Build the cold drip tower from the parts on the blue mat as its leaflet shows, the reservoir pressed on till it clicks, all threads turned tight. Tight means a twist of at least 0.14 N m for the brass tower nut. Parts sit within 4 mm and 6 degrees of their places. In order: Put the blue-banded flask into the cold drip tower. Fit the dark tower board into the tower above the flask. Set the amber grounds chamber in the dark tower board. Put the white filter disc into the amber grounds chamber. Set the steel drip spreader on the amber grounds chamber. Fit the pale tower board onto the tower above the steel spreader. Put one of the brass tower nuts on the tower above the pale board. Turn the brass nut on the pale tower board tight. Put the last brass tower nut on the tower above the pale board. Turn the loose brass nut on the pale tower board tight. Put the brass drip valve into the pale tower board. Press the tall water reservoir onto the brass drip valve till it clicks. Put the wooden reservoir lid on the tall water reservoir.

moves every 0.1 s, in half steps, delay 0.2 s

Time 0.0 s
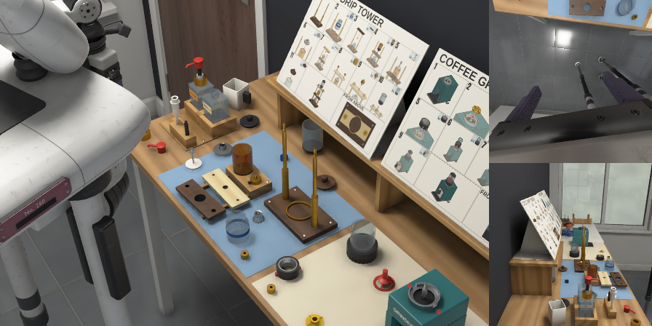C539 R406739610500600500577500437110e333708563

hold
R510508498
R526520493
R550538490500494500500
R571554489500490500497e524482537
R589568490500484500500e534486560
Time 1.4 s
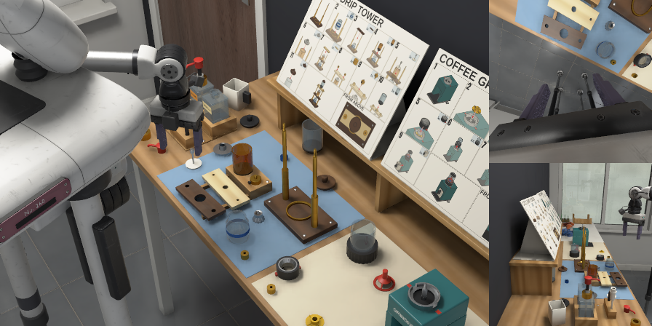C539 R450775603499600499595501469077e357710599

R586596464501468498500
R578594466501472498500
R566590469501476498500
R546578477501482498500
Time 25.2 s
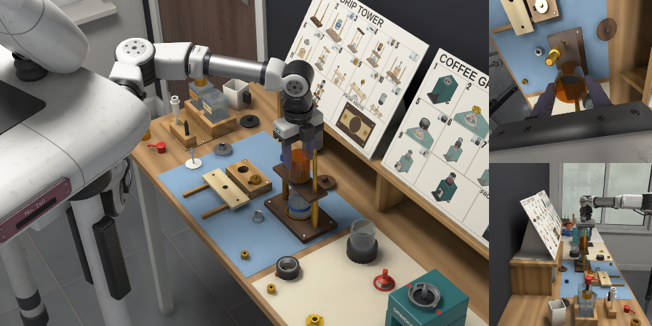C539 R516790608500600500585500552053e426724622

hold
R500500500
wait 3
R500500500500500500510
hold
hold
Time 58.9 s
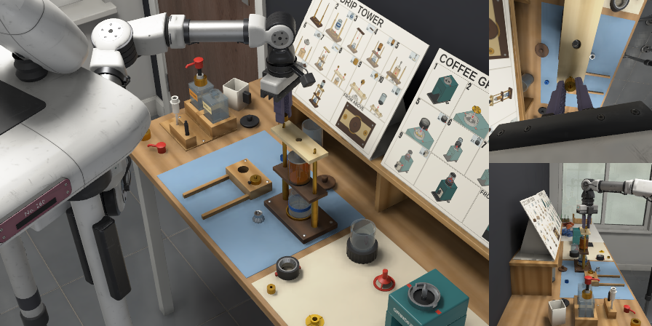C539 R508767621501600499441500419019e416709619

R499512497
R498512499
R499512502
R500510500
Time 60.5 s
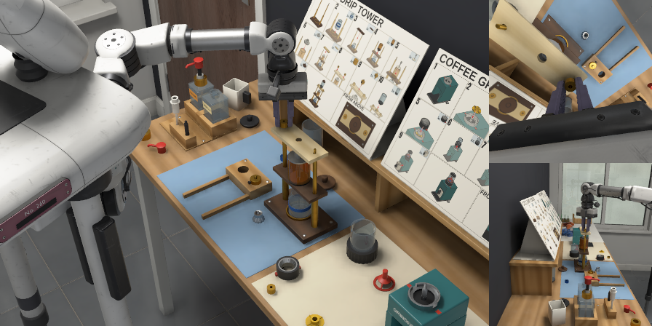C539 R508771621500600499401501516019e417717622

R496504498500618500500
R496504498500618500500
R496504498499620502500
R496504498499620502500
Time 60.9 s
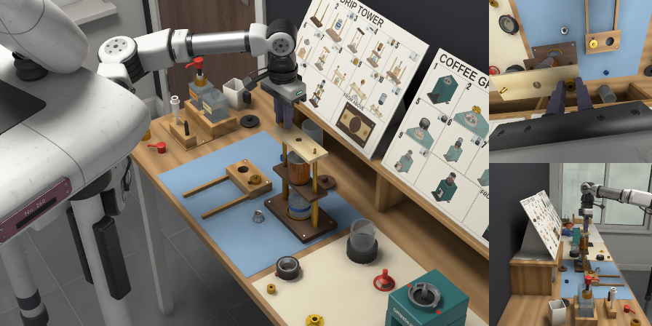C539 R508771621500600499449501586019e418722623

R496504498499618502500
R496504500499618502500
R497504501499620502500
R497504501500620500500
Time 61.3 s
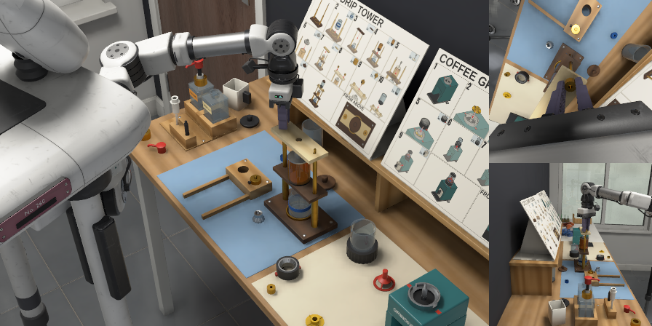C539 R508771621500600500532500595019e418726624

R497504501500618500500e494492499
R497504501502618501500
R497504501502618501500
R497504501500620500500
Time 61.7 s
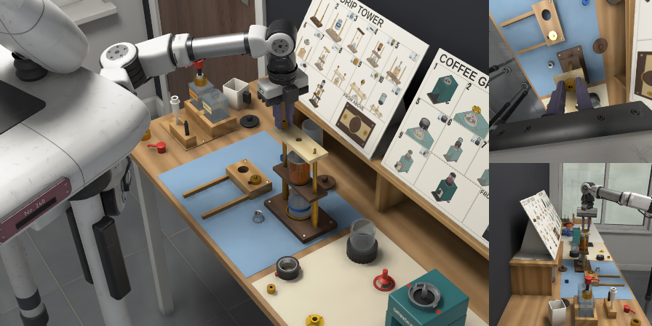C539 R508771621500600500593500536019e418727624

R497504501500620500500
R497504501502618501500
R499504502502618501500e496488498
R500504500500614500510
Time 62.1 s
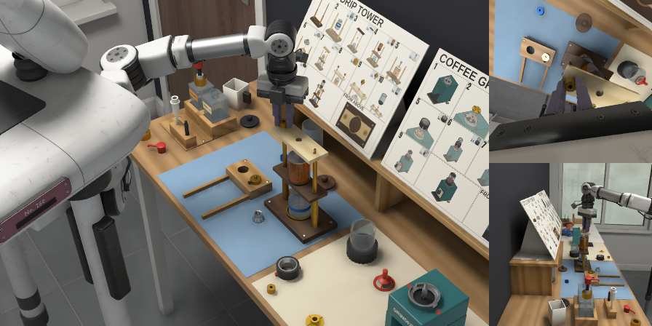C539 R508771621501600500588499452018e418728624

R500504500500582500500
R500504500499546502500
R500504500500520500500
R500502500500506500500
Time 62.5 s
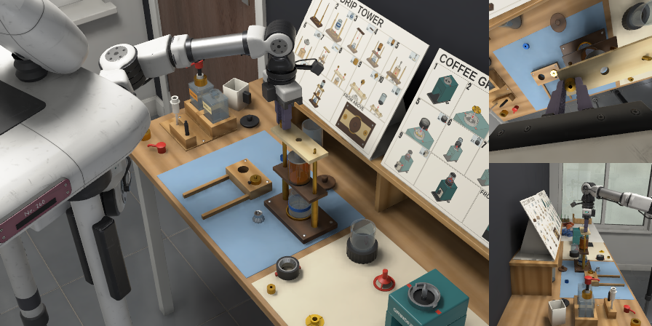C539 R508771621501600500537499407018e417728624

R497500501
hold
R500500500
hold
hold
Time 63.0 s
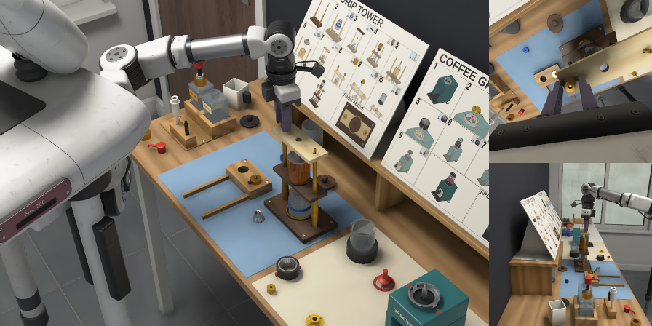C539 R508772621501600500532499405028e417728624

hold
R500500500500452500500
R500500500500402500500
R500500500500382500500
R500498500500380500500
R500498500500380500500
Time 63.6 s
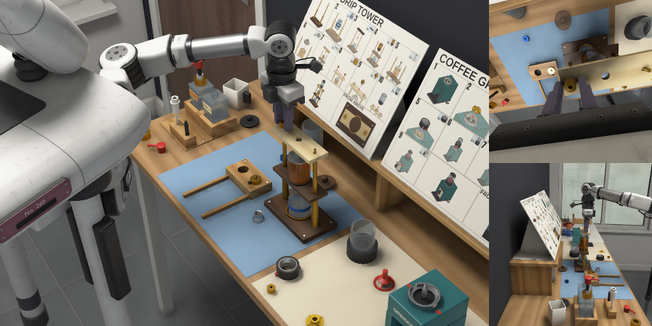C539 R508772621501600500563499422028e417727624

R500500500500380500500
R500500500500380500500
R500500500498380499500
R500500500498380499500
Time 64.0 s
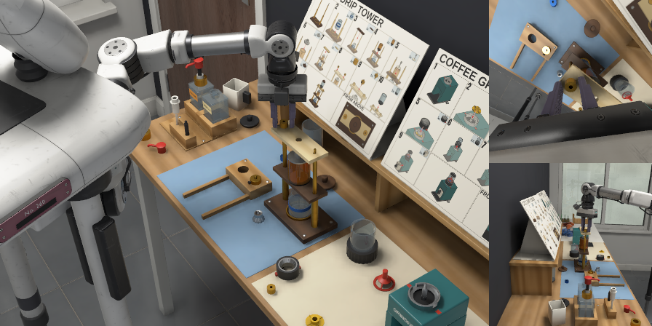C539 R508771621500600501600500499028e417723623

R500498500500380500500e499470493
R501498498500380500500
R503500499500380500500
R500500500500380500500
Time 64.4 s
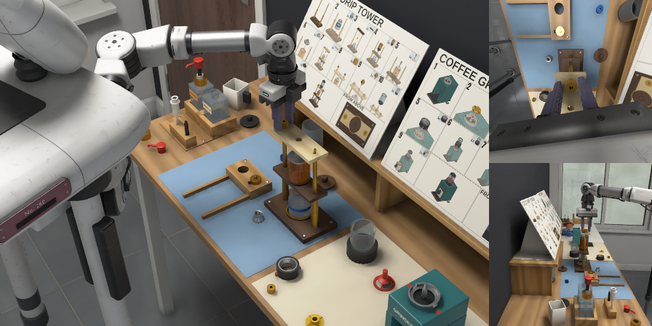C539 R507771621500600500564500577028e417717622

R500500500500380500500
R500500500500380500500e498484495
R500498500500380500500e497500501
R500500500500380500500
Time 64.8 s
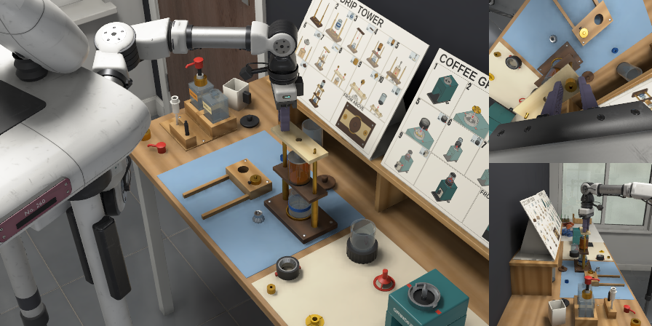C539 R508771621499600499481500598028e417712620

R500500500500380500500e497504501
R500498500500380500500e497504501
R500500500500380500500e498498499
R500500500500380500500e499504502
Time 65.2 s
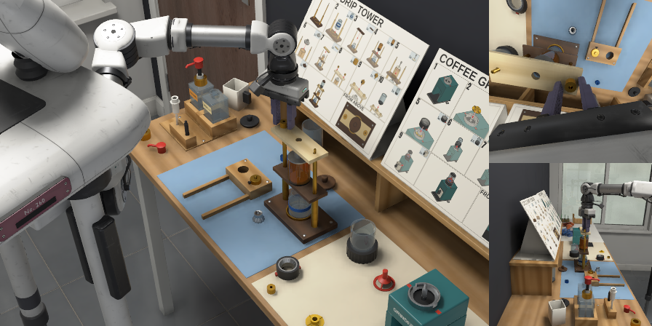C539 R508771621500600499412500547028e417711620

R500500500500380500500
R500500500500380500500e501494498
R500498500502386501488e502504501
R500500500500418500500
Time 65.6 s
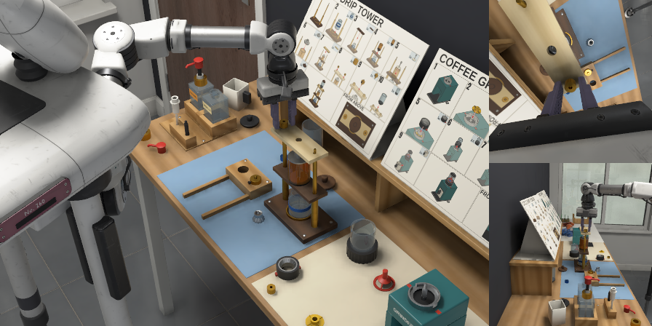C539 R508771621501600499408500461028e417711620

R500500500500454500500
R500500500500480500500
hold
hold
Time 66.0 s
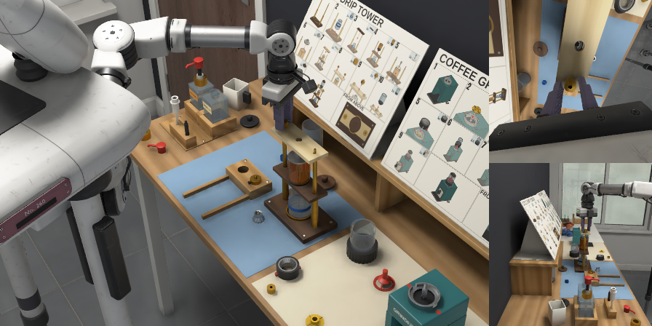C539 R508771621500600500447500415028e417711620

hold
hold
hold
R498500499500550500500
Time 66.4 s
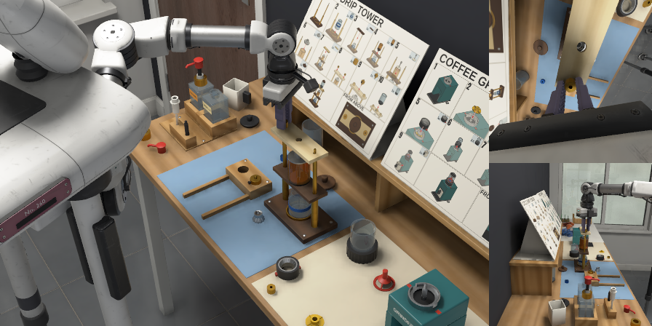C539 R508771621501600500449500414019e417710620

R498500499500598500500
R498500499500618500500
R500500500500620500500
R500500500500620500500
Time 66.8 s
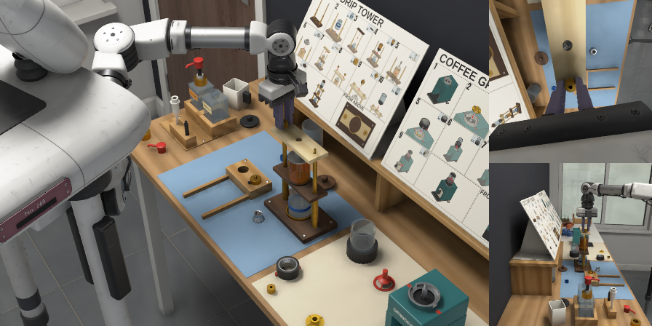C539 R508771621501600499417500445019e417713620

R500500500500620500500e503530508
R500500500500622500500
R500500500500620500500
R500500500501620498500
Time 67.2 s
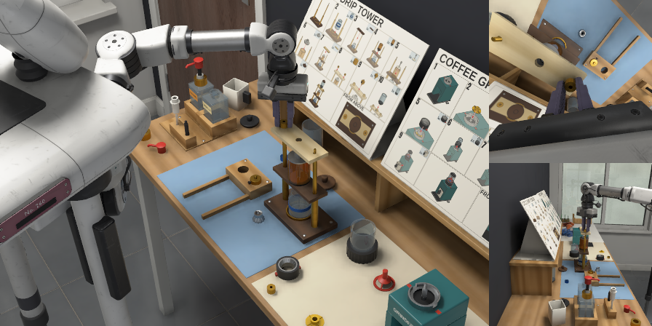C539 R508771621500600499405500530019e417718622

R500500500501620498500
R500500500500620500500
R500500500500620500500
R501500498500620500500
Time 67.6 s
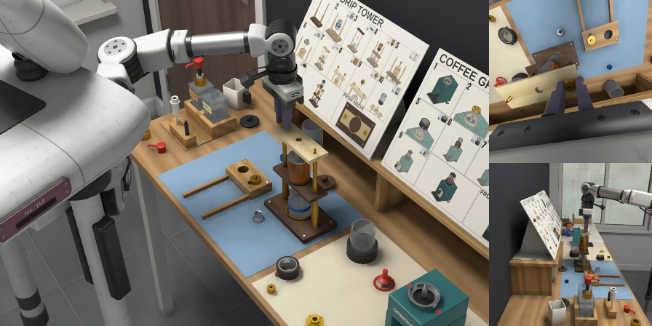C539 R508771621500600500463500593019e417723623

R501500498500620500500
R501500498500620500500e505520503
R501500498500620500500
R501500498500620500500e498492499
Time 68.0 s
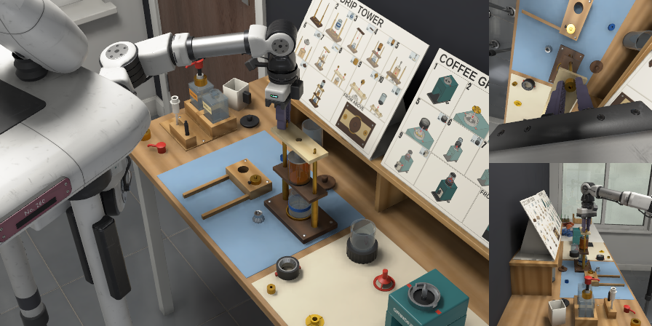C539 R508771621500600500548500587019e418726624

R501500498498620499500
R501500498500622500500
R499500497500622500500
R499498497500620500500
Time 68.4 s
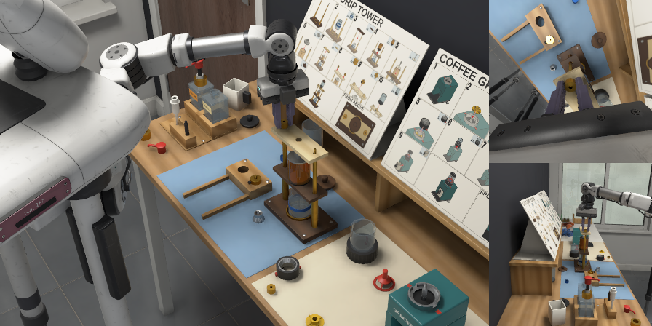C539 R508771621501600500598500518019e418727624

R499498497499620502500e499482497
R499498497500620500500
R499498497500614500509
R499498497500582500500
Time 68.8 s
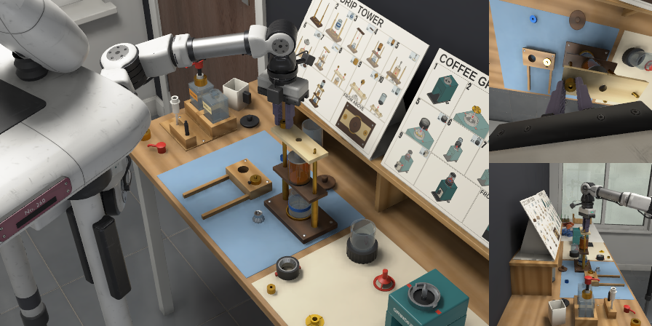C539 R508771621500600500576500435019e418727624

R499498497499546502500
R500500500499520502500
hold
hold
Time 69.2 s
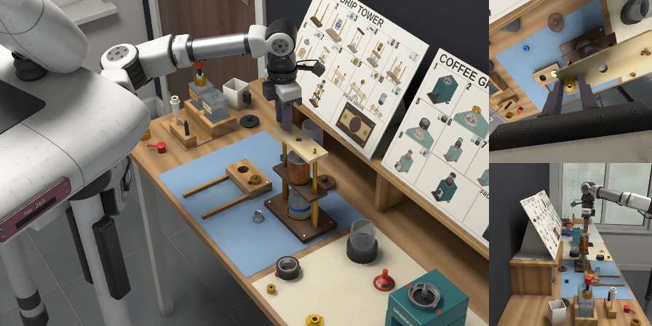C539 R508771621500600500533500406028e418728624

hold
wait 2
R500500500500452500500
R500500500500402500500
R498500499500382500500
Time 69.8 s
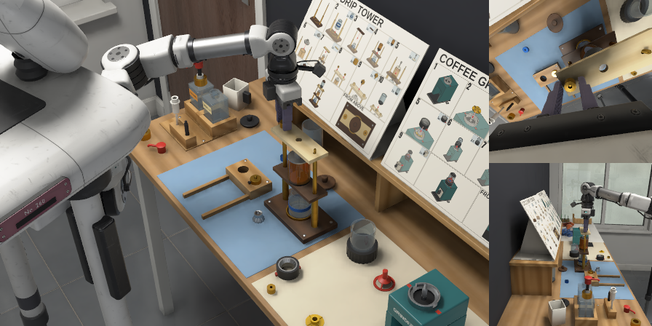C539 R508771621500600499536499407028e419728624

R498500499500380500500
R500500500500380500500
R499500502500380500500
R499500502500380500500
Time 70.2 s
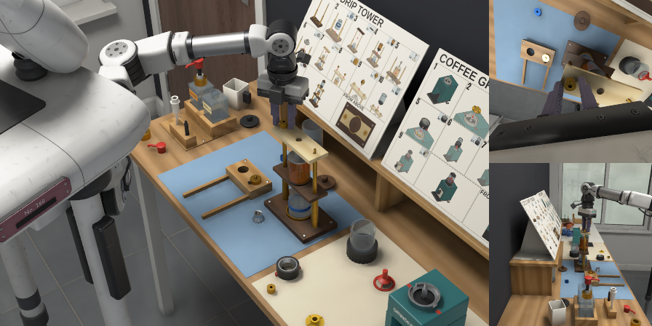C539 R508771621500600499594500466028e418725623

R500500500500380500500
R500500500500380500500
R502498501500380500500
R500500500500380500500
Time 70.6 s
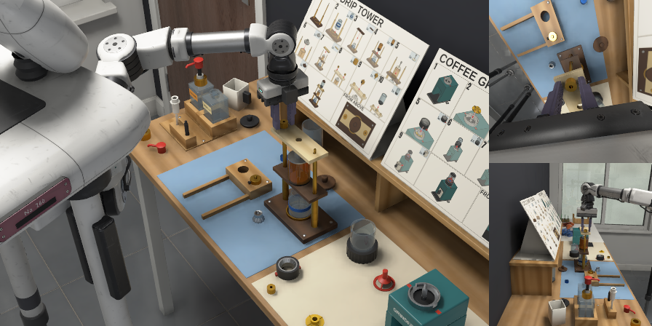C539 R508771621500600500586500552028e417721623

R500500500500380500500
R501500498500380500500
R500500500500380500500
R500500500500380500500
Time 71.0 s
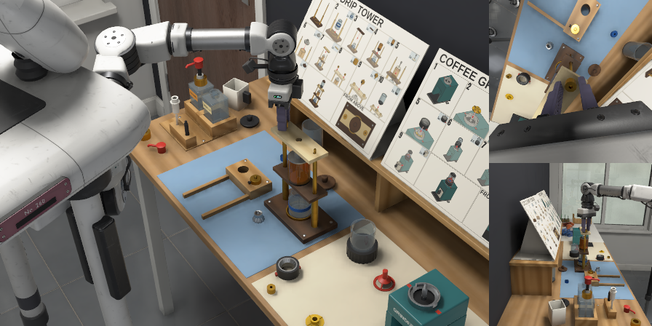C539 R508771621500600499514501599028e417716621

R500500500500380500500e499494497
R500500500500380500500
R500500500500380500500e499492497
R500498500500380500500e499504502
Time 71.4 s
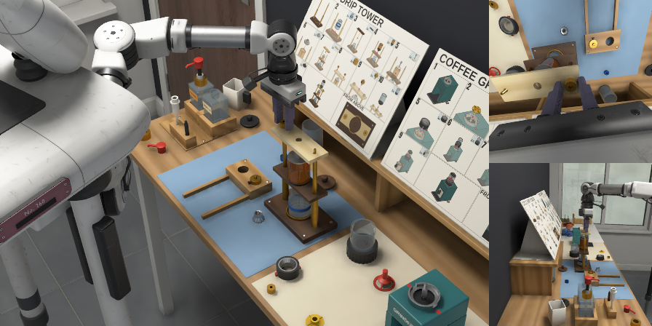C539 R508771621500600499432501573028e417711620

R500502500500380500500
R500502500500380500500e499506502
R500500500500380500500e499504502
R500500500500380500500
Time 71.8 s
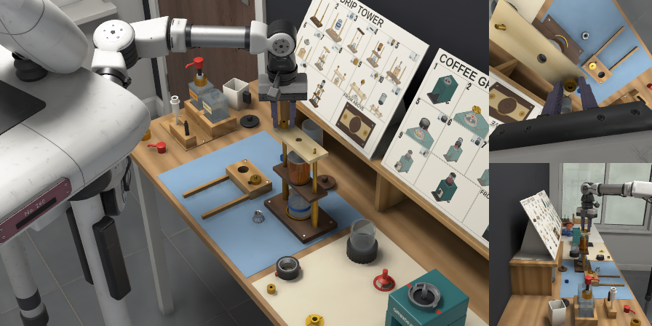C539 R508771621500600499400500494028e417711620

R500498500500386500488
R501500498500416500500
R500500500500452500500
R500500500500480500500
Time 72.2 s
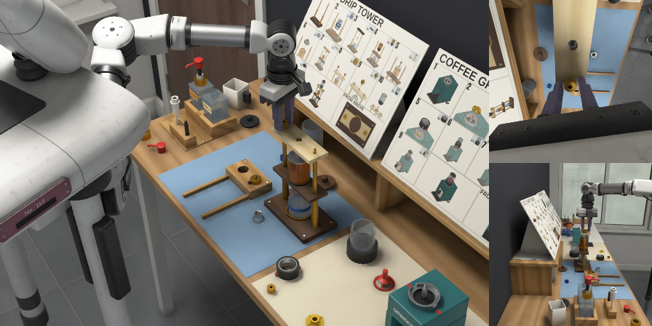C539 R508771621501600500438500422028e417708619

R498500499
hold
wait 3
R498500499499550502500e500522509
R498500499499600502500
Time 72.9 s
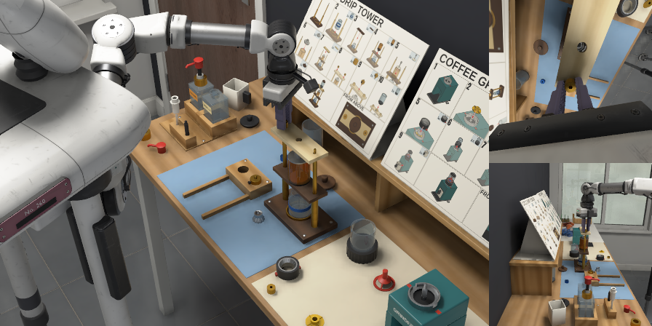C539 R508771621501600500450500413019e417706618

R498500499500620500500
R500500500500620500500
R500500500500620500500
R500500500500620500500
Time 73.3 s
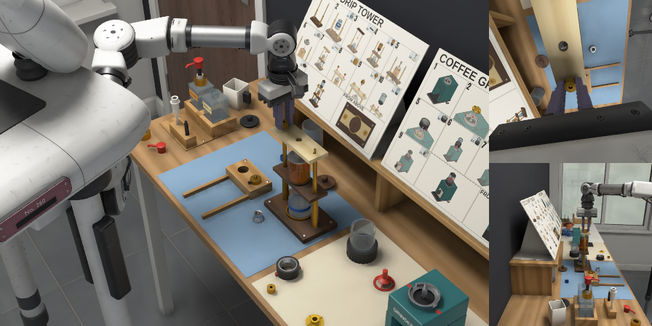C539 R508771621500600499411500454019e417711620

R500500500500620500500
R500500500500620500500
R500500500500620500500
R500500500500620500500
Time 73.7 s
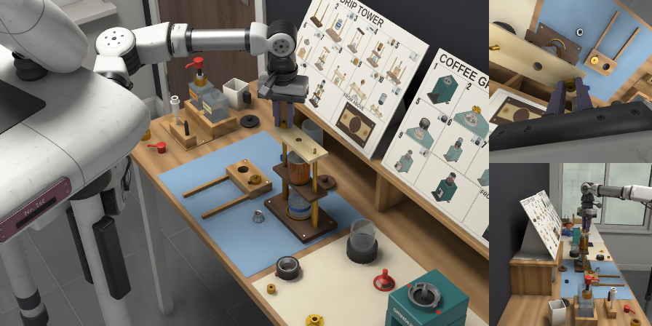C539 R508771621500600500408500540019e417717622

R500500500498620499500
R500500500498620499500
R501500498500620500500e500524504
R501500498500620500500
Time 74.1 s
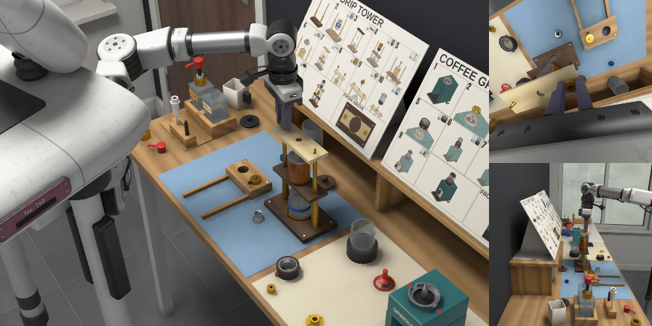C539 R508771621500600499473501596019e417721623

R501500498500620500500
R501500498500620500500
R501500498498620499500
R501500498498620499500
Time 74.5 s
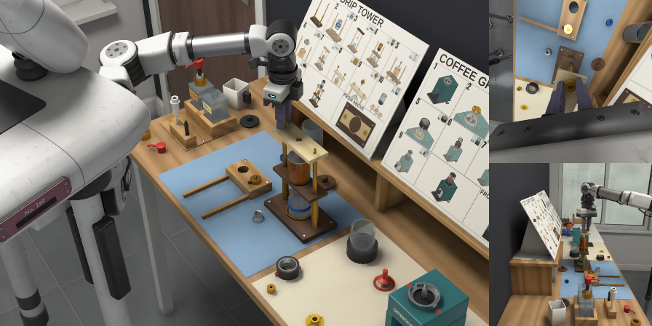C539 R508771621500600500557500582019e418726624

R501500498500620500500e500500500
R499500497500620500500e501488498
R499500497500620500500
R499500497500620500500
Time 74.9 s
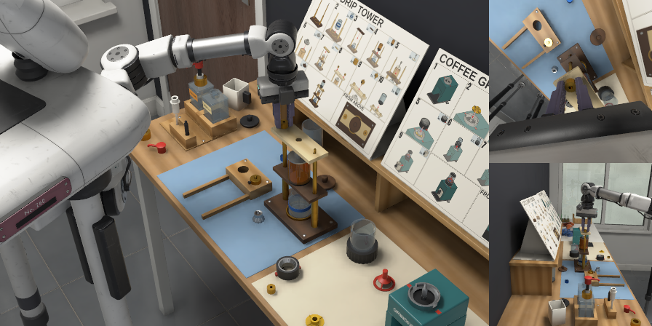C539 R508771621500600500600500508019e418728624

R499500497500620500500
R499500497499614502509
R499500497499582502500
R499500497500548500500
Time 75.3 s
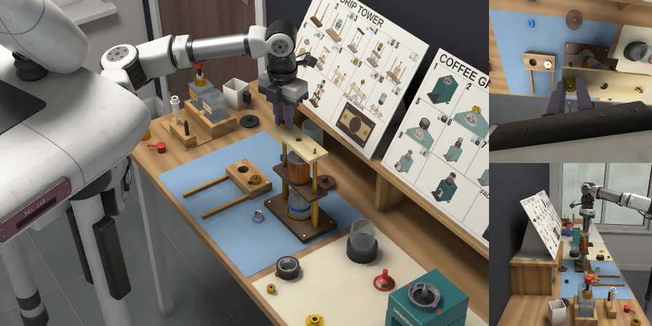C539 R508771621501600500569500428019e418728624

R499500497500520500500
hold
hold
R499500502500500500500
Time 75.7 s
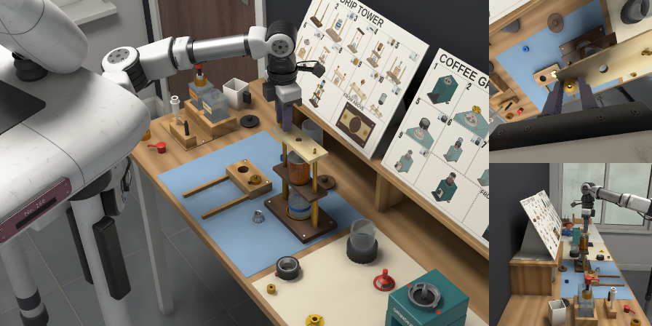C539 R508771621500600500534500406028e418730624

hold
hold
hold
R500500500500450500500
R500500500500402500500
